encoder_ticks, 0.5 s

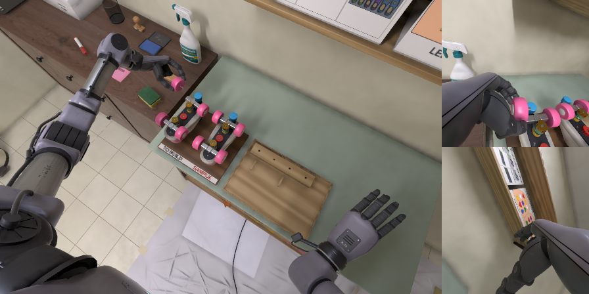R joints -26 0 136 123 21 -151, 444 -255 299, 75 -49 -44, 58 16 80, 96, tips 15 -12 123, 26 105 124, 5 106 125, -16 106 122, -40 102 103. L joints 23 43 69 86 -72 -3, 544 442 213, -8 -71 -70, -100 3 9, 43, tips 15 -18 124, 23 -76 126, 5 -76 125, -12 -43 55, -28 -40 51. Torso joints 602. Base. Head 33 69. Camera 207 30 869, 30 20 -93, 54 -84 0
1747,2052,3595,3452,2286,330,96,15,-12,123,26,105,124,5,106,125,-16,106,122,-40,102,103,2304,2533,2833,3024,1225,2014,43,15,-18,124,23,-76,126,5,-76,125,-12,-43,55,-28,-40,51,602,0,0,2048,2423,2831

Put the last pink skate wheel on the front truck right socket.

1747,2052,3595,3452,2286,330,96,15,-12,123,26,105,124,5,106,125,-16,106,122,-40,102,103,2312,2491,2747,2989,1257,1974,28,17,-40,119,22,-65,123,5,-65,122,-12,-43,55,-27,-40,51,602,0,0,2048,2421,2830
